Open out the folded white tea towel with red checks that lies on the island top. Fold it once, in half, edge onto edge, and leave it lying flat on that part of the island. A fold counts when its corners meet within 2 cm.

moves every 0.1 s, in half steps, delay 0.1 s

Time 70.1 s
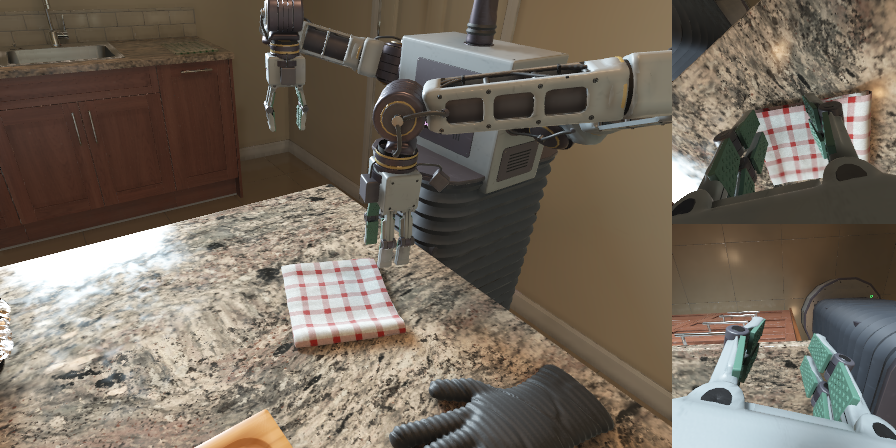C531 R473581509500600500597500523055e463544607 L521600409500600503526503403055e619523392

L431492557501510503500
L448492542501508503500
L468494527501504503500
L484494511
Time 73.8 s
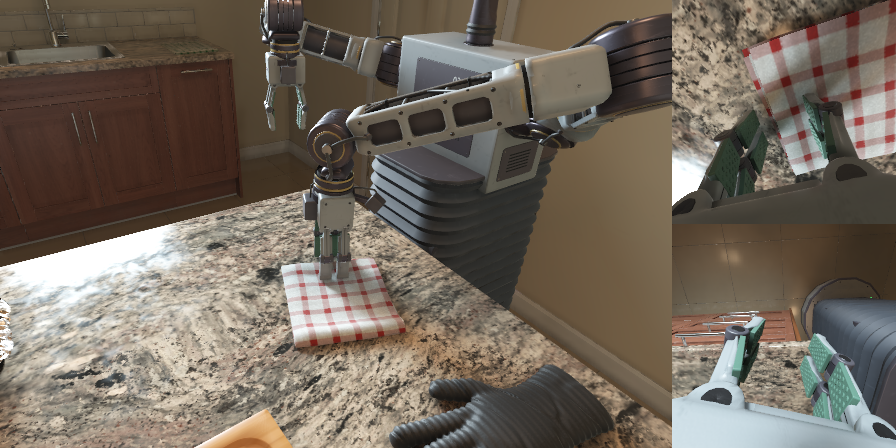C531 R473580509500600500597500523055e463544607 L500614417499600504518504402056e594522395

L492498577500480500500e465490516
L491500592500476500500
L490500596502476501500e453492522
L490498594502476501500e455516510
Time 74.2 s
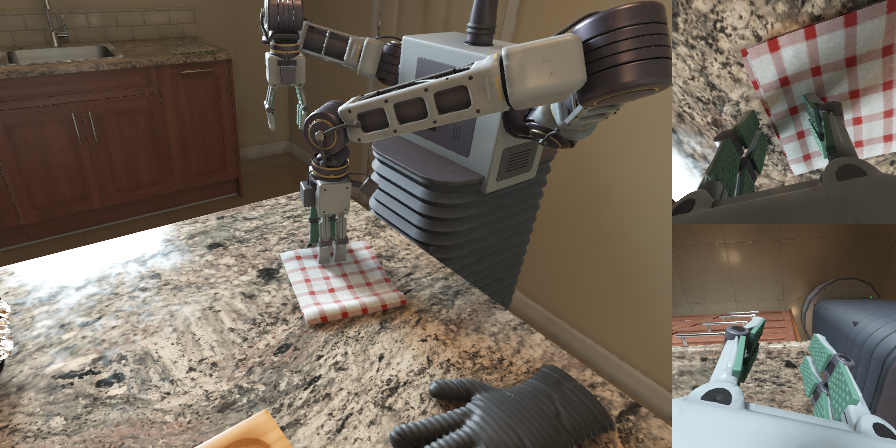C531 R473580509500600500597500523055e463544607 L498614431499600503531503405056e588519398

L492500584502478501500e458548493
L495500561502482501500e469556486
L496498537502490501500e480542489
L501500517502496501500e489526494
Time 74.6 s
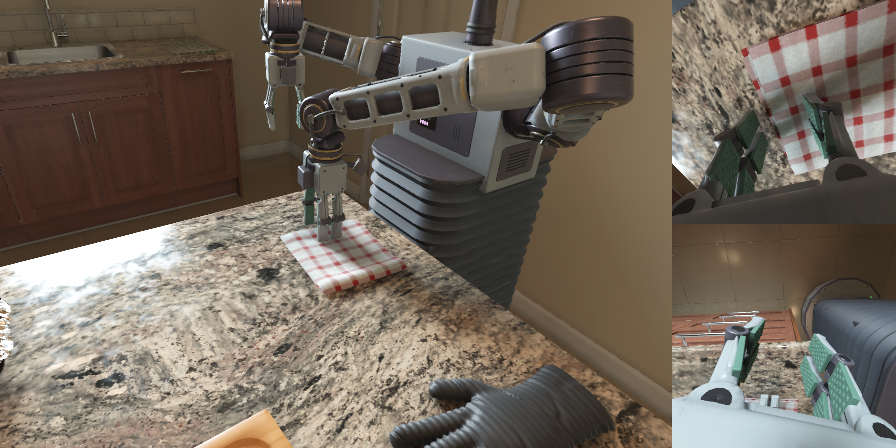C531 R472580509500600500597500523055e463544607 L495614448498600503545503411056e580524399

Le495512496
hold
hold
L503498499500500500460
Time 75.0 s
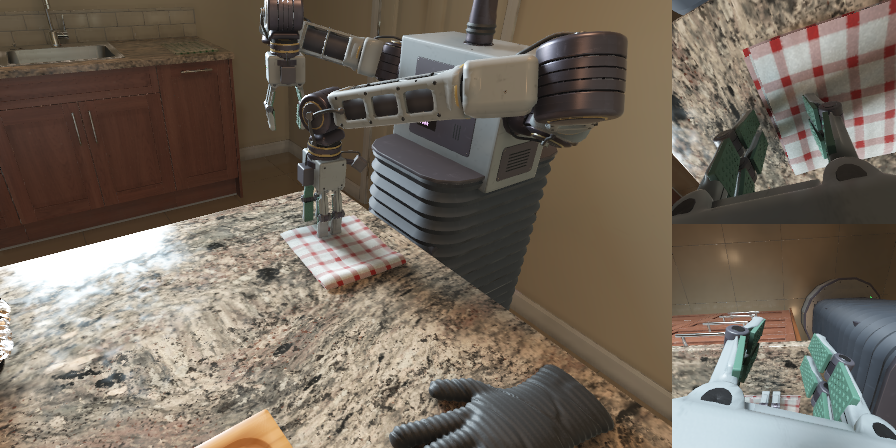C531 R473580509500600500597500523055e463544607 L495614451498600503547504412056e579527398

L502496501500500500460
L502498501502500501460
L503498499502500501462
hold
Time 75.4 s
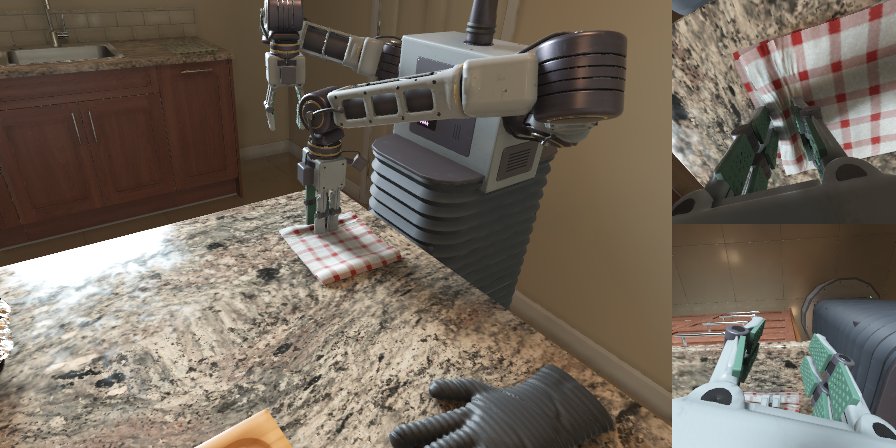C531 R473580509500600500597500523055e463544607 L495613451498600503547504412018e579527398

hold
hold
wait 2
L503482499
L503462497
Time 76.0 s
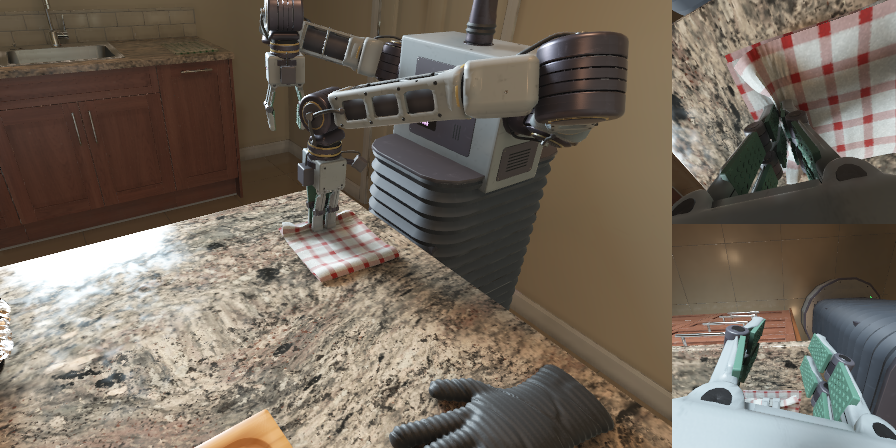C531 R473580509500600500597500523055e463544607 L495613450498600504547504412006e579527398

L511436487
L519418475e539486490
L528412459507500504500e563492481
L536416442513500506500e585486479
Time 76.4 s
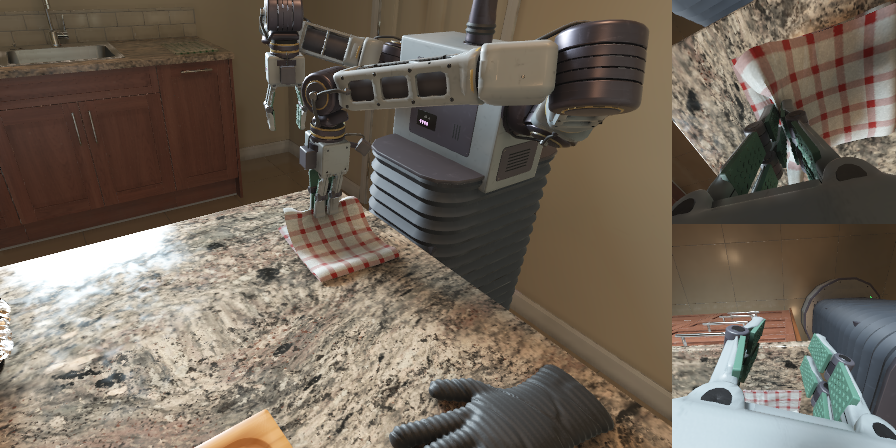C531 R472580509500600500597500523055e463544607 L497602448498600504547504412006e585524397

L543426428516500507500e596496477
L547438421516500507500e598506477
L551454416516498507500e597516481
L551464414516498509500
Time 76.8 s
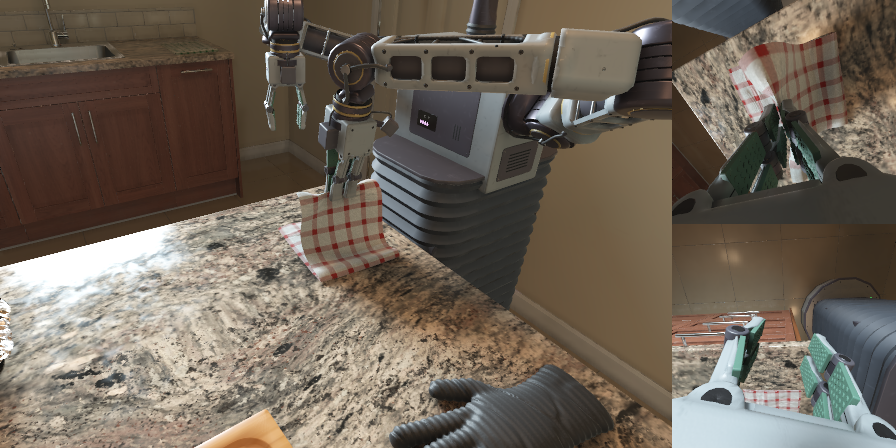C531 R473580509500600500597500523055e463544607 L505586433492599514547516413006e605523392

L552478412516500509500
L553488408515500507500
L553500408515500507500
L553510408515500507500
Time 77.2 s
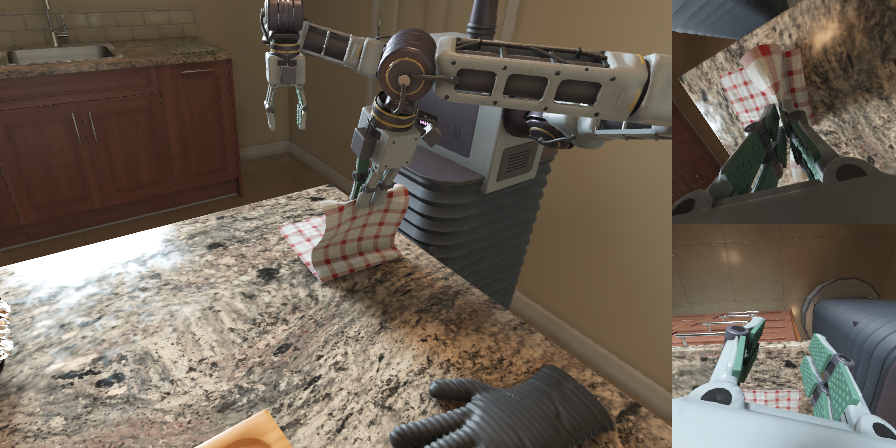C531 R473580509500600500597500523055e463544607 L516581414485595526546530416006e625532389

L552522412516500507500
L551534416516498507500
L548548419516498509500
L543560428516500509500
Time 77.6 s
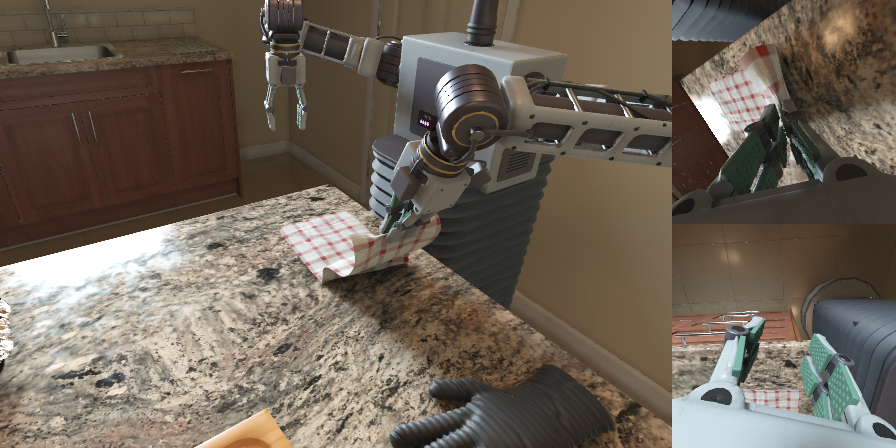C531 R473580509500600500597500523055e463544607 L528586395479590537544543421006e639543388

L534572440516500507500
L528578452516498507500e510518501
L519572468512498508500e506506502
L509558484506500506500
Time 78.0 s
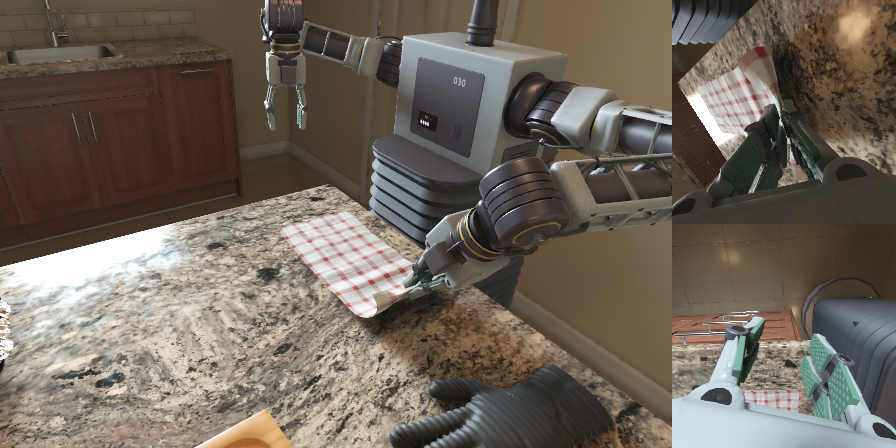C531 R473580509500600500597500523055e463544607 L536602381473583548541555428005e646551389

L505538497
L502520501500500500500
L501506503
hold
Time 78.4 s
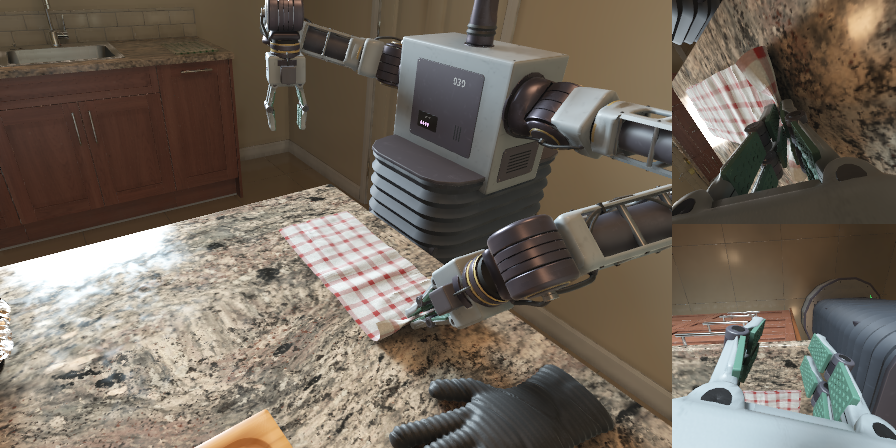C531 R473580509500600500597500523055e463545607 L537612378471581551540559429005e646552389

hold
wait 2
L501496504
L500496506
hold
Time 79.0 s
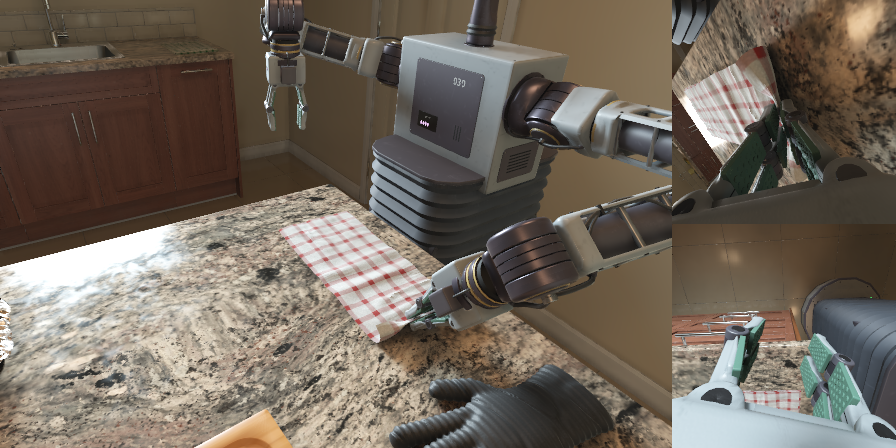C531 R473580509500600500597500523055e463545607 L537612378471581551540559429005e646552389

hold
hold
L502492501500500500530
R502498501e499496497 L503488497
R509500490500498500500e496492486 L506484494
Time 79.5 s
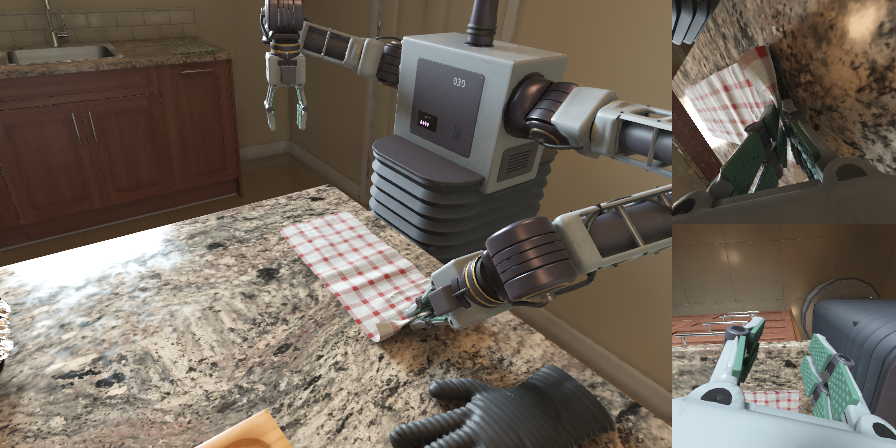C531 R473580509500600500597500523055e463545607 L537612379471581551540558429005e646552389

R520502477500496500500e492490472 L509480490501498498500
R537506457501494498500 L513476485501490492500
R549508440501492498500 L516470484499482485500
R553512433500490500500 L518468489495470475500
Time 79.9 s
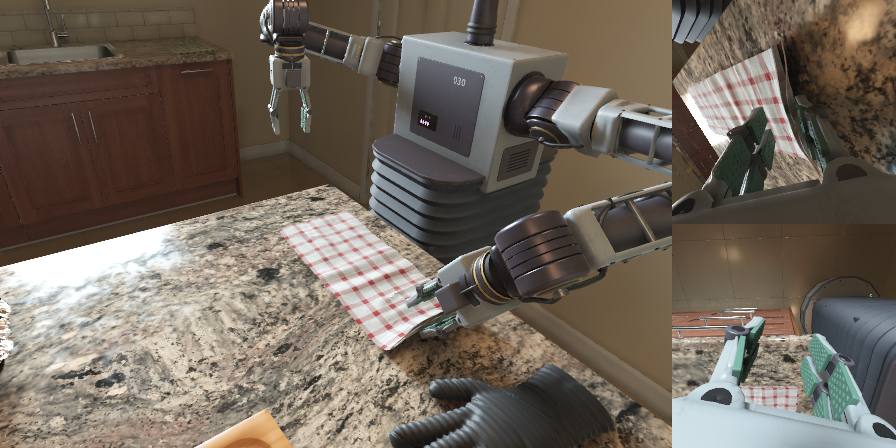C531 R477581504500600500597500525055e461543601 L539608376471582550543558431036e647552390

R553510435498490499500 L519468500496460467500
R551510439499492497500e493494424 L517468514495454465500
R549510440499492497500e498488428 L515470524492452466500
R550510438498492499500e501494420 L513472530492450468500
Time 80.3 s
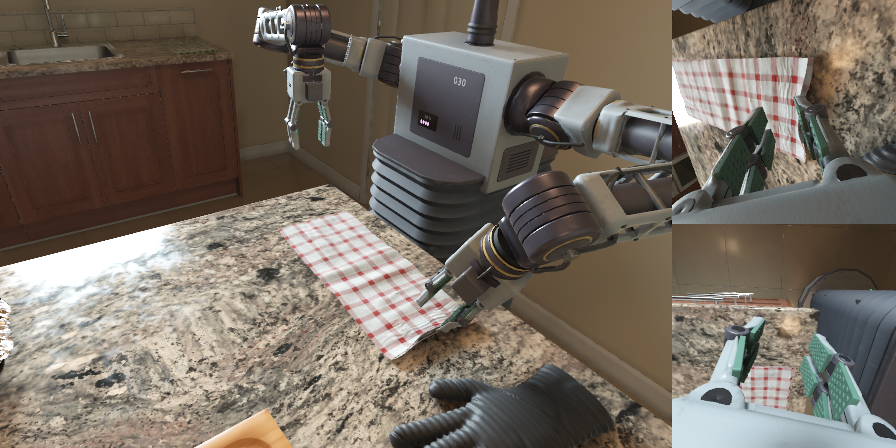C531 R488584489501600501595499532055e459541584 L542602375477588541571544445036e649551391

R549510440498492499500e505496422 L512478533491450470500
R550510438498490499500 L511486537490448472500
R550510438498490499500 L511492537490448473500
R552510437498492499500 L510496539489446475500
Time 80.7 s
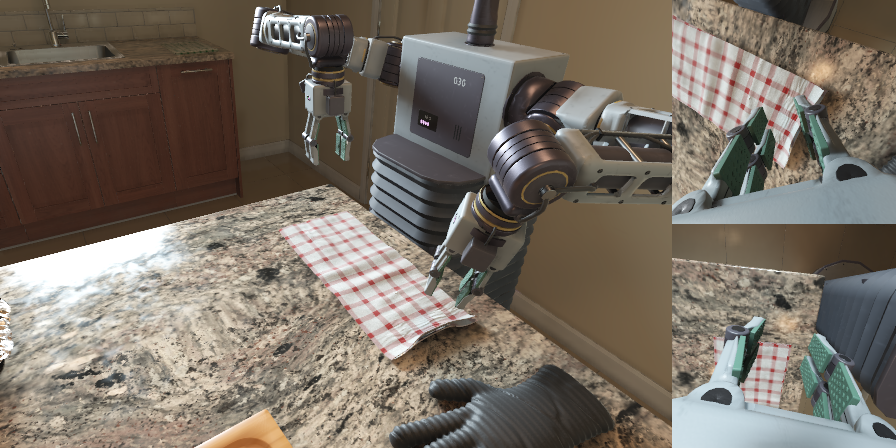C531 R498587476502600501593498538055e460539568 L545598381485595527594522475036e651552391

R549512440501492498500 L510502539488446477500
R548518442501490498500 L511508537486448479500
R545526445498492499500e521504435 L509508537485448480500
R535542457498492499500 L509510537485448482500
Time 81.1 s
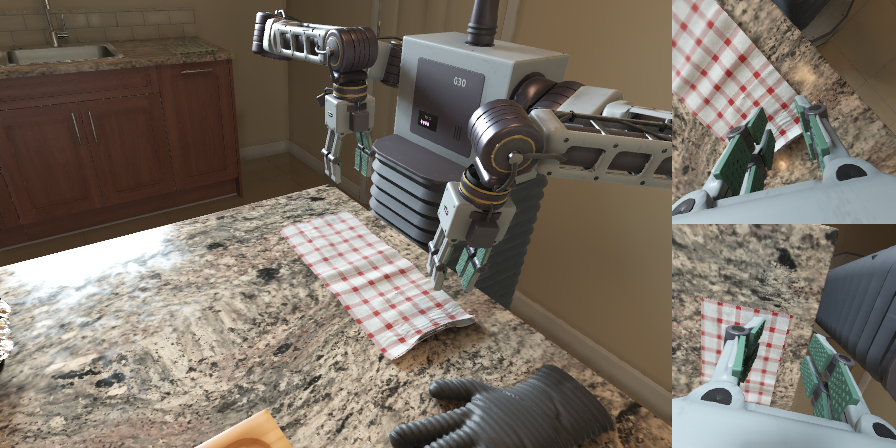C531 R509590462502600502590497544055e464541551 L547599389494599514599504513036e650550391

R524552472498492499500 L508510532485452487500
R513546485 L506508525489464490500
R503528497498496499500 L503504516494476494500
R501512503 L503500509497488497500
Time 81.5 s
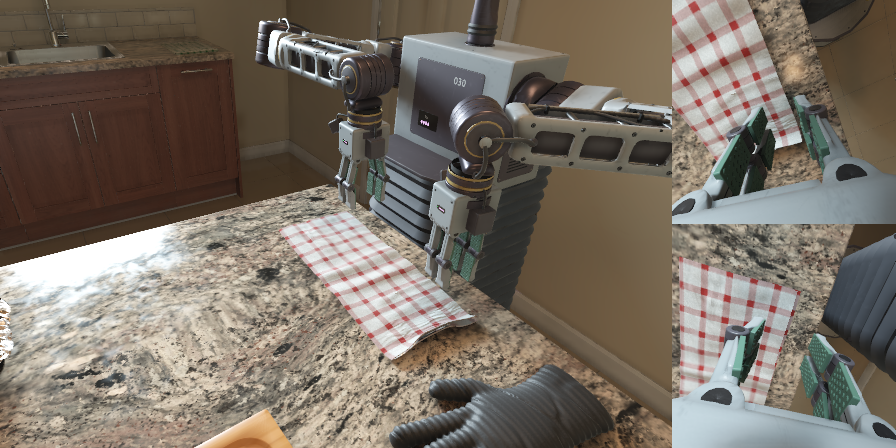C531 R515600454503600502587497548055e467544542 L548601395502600503589497545036e648546391

hold
hold
hold
hold
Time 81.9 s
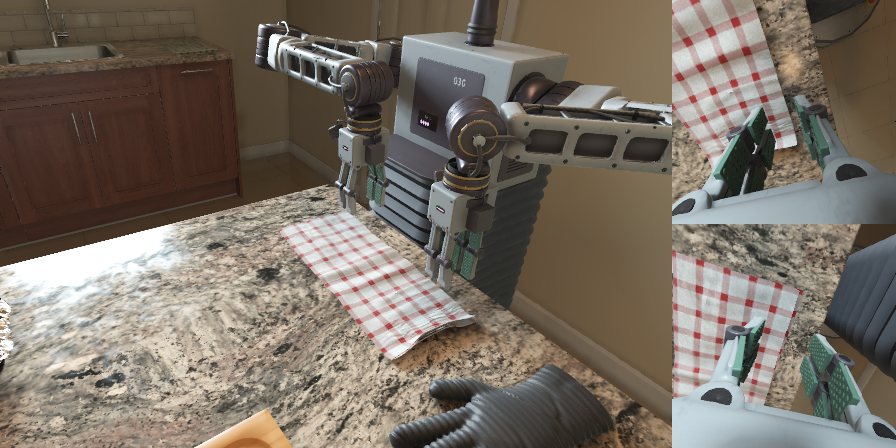C531 R515602454503600502587496550055e466545542 L548602396503600501587497549036e648545391

hold
R499498504
hold
R499496504
hold
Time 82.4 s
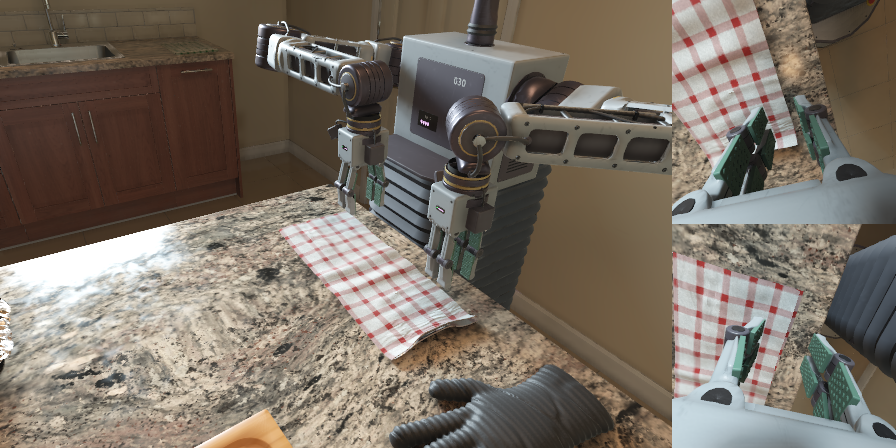C531 R515602454503600502587497550055e466545542 L548602396503600502587497549036e648545391

hold
hold
R499508502 L500506500500500500520
R497520501500498500500 L501518498
R496534501500496500500 L499534496500498500500
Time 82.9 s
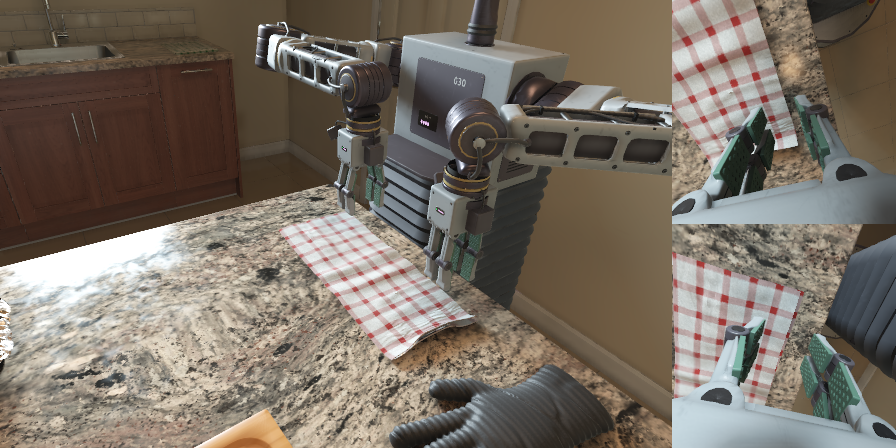C531 R515603454503600502587497550055e466545542 L548603396503600502587497549042e647545391

R496542501500496500500 L500542494
R497540501 L501538496
R499530502e498512499 L500528500499500502500
R501518503e501504498 L501518503e499508497
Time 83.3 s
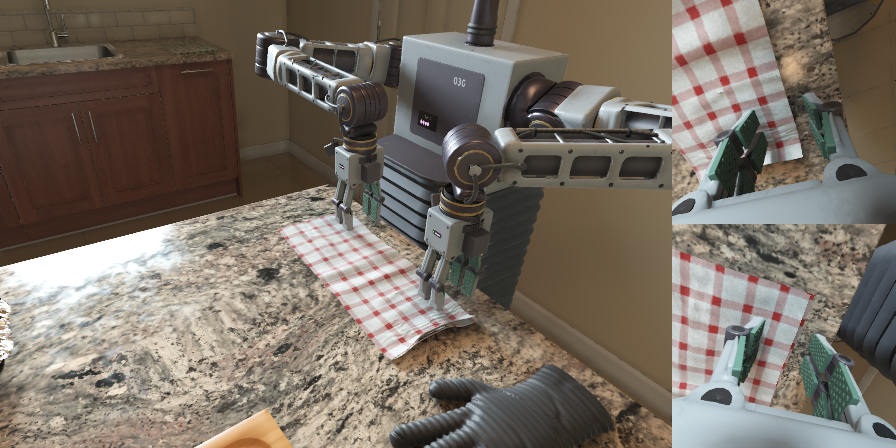C531 R514612454503600502586496552055e466550542 L548612394503600502587496550056e647547391

R499510502 L501510503e499510497
Le494502498
hold
hold
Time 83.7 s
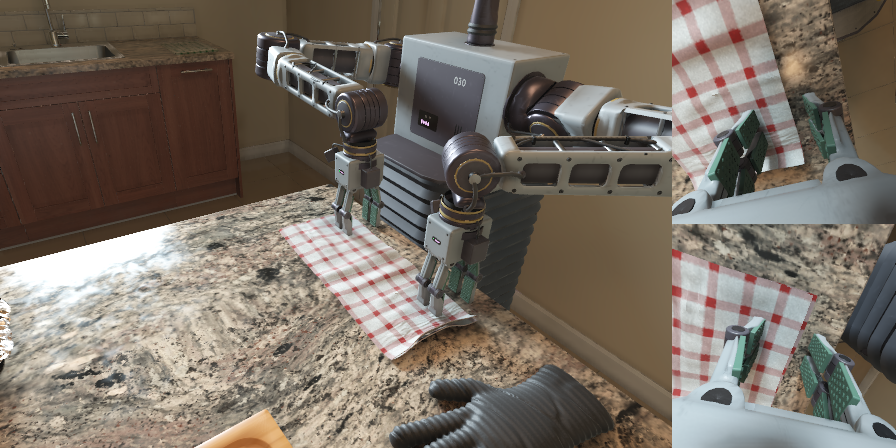C531 R514614454503600502586497552055e466550542 L548614394502600502587497550056e647548390

hold
R501500503500500500460 L501498503500500500460
R501500503500500500460 L501498503500500500460
R501500503500500500460 L501498504500500500460
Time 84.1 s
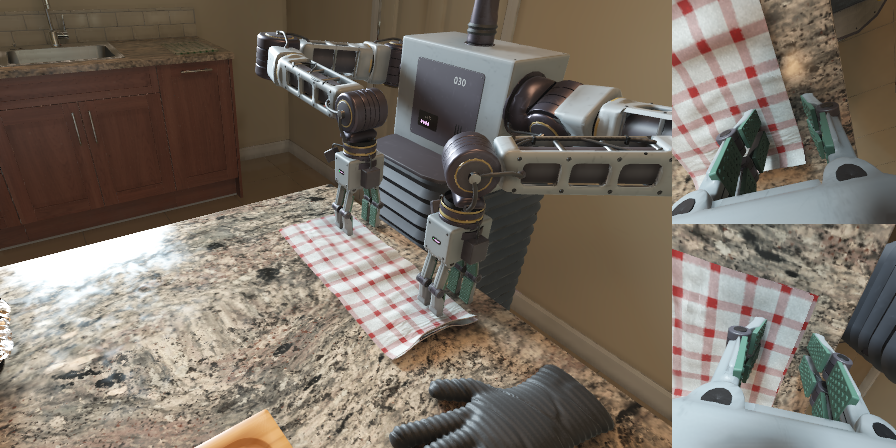C531 R513614454502600502586497551046e466550542 L548614394502600501587497550045e647548390

R503500505500500500462 L503500505501500498464
R503500505
L501496503
hold
hold
